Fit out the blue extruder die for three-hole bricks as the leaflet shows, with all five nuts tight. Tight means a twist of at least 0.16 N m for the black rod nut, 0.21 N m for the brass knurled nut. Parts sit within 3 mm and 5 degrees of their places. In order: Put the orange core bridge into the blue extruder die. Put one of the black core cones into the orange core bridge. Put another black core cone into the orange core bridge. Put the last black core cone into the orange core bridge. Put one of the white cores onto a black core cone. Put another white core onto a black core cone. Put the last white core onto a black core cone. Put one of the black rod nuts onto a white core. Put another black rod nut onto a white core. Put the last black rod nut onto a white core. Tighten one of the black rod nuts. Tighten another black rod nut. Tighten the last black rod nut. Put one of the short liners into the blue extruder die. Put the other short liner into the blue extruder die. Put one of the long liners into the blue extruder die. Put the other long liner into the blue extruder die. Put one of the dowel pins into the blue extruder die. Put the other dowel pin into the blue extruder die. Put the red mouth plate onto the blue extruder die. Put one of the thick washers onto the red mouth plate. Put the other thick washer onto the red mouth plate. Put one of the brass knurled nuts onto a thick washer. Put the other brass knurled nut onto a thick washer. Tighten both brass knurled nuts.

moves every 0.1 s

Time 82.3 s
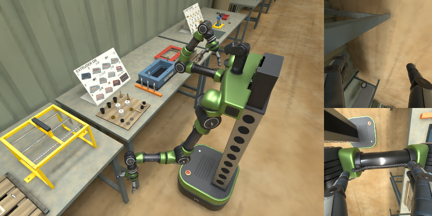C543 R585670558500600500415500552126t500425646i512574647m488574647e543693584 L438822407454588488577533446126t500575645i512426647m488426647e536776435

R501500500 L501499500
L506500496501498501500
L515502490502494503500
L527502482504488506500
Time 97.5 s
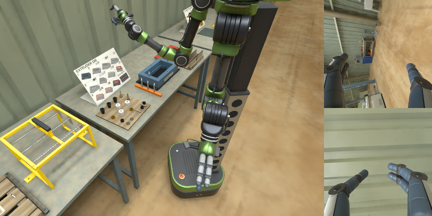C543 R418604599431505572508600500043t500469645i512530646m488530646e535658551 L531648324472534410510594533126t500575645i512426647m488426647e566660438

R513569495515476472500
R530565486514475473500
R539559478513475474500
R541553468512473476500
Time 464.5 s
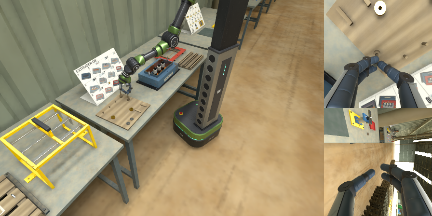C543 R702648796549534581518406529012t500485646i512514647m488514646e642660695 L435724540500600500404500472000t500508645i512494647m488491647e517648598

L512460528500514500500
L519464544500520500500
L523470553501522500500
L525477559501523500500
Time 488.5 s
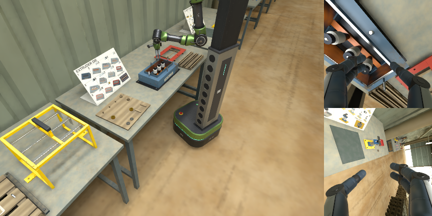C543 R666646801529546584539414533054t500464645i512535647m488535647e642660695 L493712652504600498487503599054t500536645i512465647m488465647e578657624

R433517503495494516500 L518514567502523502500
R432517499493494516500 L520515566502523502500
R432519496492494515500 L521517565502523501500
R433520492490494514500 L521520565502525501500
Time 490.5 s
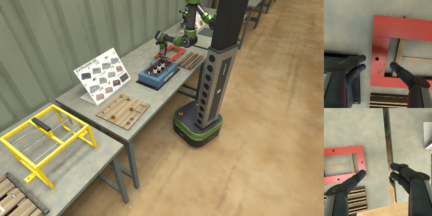C543 R560684775487596526555485582054t500464645i512535647m488535647e626657712 L506733699500600500554500584054t500536645i512465647m488465647e557660624

R460539463480499491500
R474550468482501490500
R488559476485502490500
R496566487490501493500
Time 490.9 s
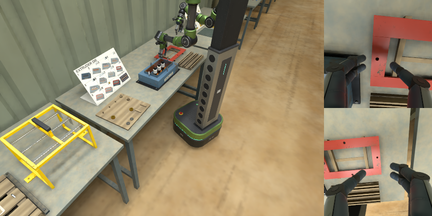C543 R547701762499600502554499584054t500464645i512535647m488535647e619655716 L506733699500600500554500584054t500536645i512465647m488465647e557660624

R499568495496501498500
R500565500500500501500
R501559500502500502500
R502548500502499502500
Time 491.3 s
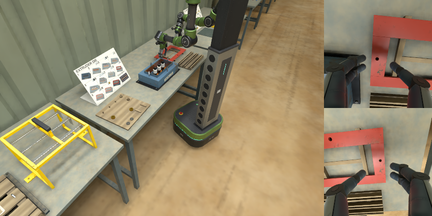C543 R546723761501600499555500584054t500464645i512535647m488535647e617654718 L506733699500600500554500584054t500536645i512465647m488465647e557660624

R502537499
R502522499
hold
hold
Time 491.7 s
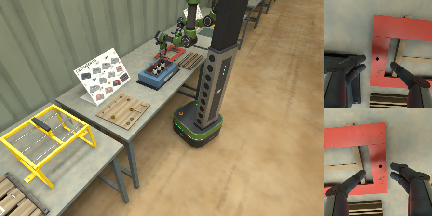C543 R546733761500600500554500584054t500464645i512535647m488535647e616653719 L506733699500600500554500584054t500536645i512465647m488465647e557660624

hold
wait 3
L501499500
L502499500
hold
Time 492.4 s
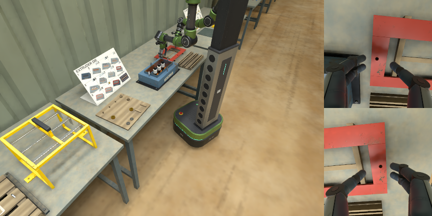C543 R546733761500600500554500584054t500464645i512535647m488535647e616653718 L506733699500600500554500584054t500536645i512465647m488465647e557660624

hold
hold
R501509500 L502509500
R502518500501500500500 L502518500500499499500
R502523500 L502523500
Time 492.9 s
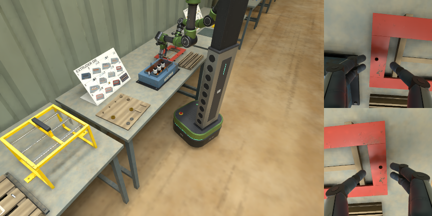C543 R547736761500600500554500584054t500464645i512535647m488535647e615653719 L507736699500600500554500584054t500536645i512465647m488465647e556660624

R501522500 L501521500
R500514500 L501514500
hold
L501502499
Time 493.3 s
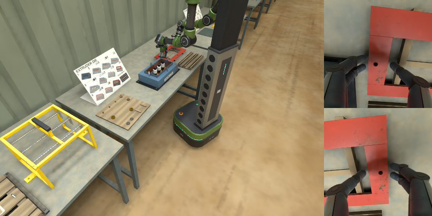C543 R546742761500600500554499584054t500464645i512535647m488535647e614652721 L507742700501600500554500584054t500536645i512465647m488465647e555660626

R501500499
hold
hold
Rt500508500i500491500m500492500 Lt500492500i500508500m500508500
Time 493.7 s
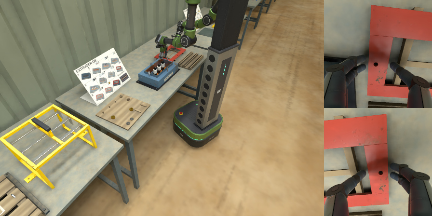C543 R547742761500600501554499584053t500464645i512535647m488535647e614652721 L507742699501600500554500584053t500536645i512465647m488465647e555660626

Rt500502500i500498500m500498500 Lt500488500i500512500m500512500
Rt500511498i500491499m500491499 Lt500497500i500503500m500503500
Rt500505500i500495500m500495500 Lt500489497i500508498m500508498
Ri500495500m500495500 Lt500480493i500514496m500515496
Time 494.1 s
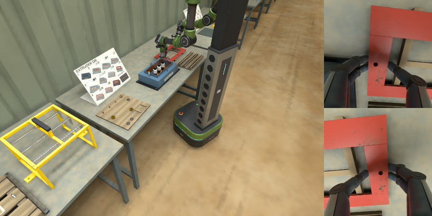C543 R546742761500600501554499584040t500471646i512528647m488528647e614652721 L507742699501600500554500584038t500528645i512473646m488473646e555660626

Rt500505499i500495499m500495499 Lt500474490i500519494m500520494
Rt500516495i500488497m500488497
Rt500525490i500480494m500481494 Lt500474490i500520494m500521493
Rt500525490i500480494m500480494
Rt500526490i500478493m500479493
Li500520494
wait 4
R501498500
hold
hold
R501487500 L501488499
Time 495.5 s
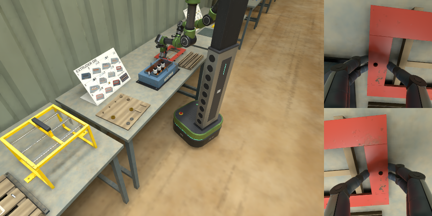C543 R546742761500600501554499584037t500473644i512527646m488527646e614652721 L507742699501600500554500584037t500527644i512473646m488473646e555660626

R501476500 L501476499
R501460500 L500461499
R501446500 L500449499
R501439500 L501440499
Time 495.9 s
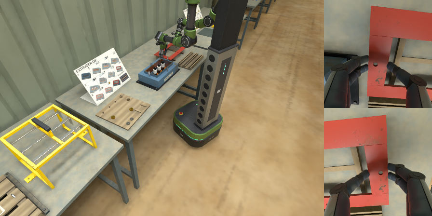C543 R546732761500600501554499584037t500473644i512527647m488527646e617654718 L507733700501600500554500584037t500527644i512473646m488473646e557660624

R501438500 L501438499
R501441500 L501441499
R501446500 L500447499
R501455500 L500455499
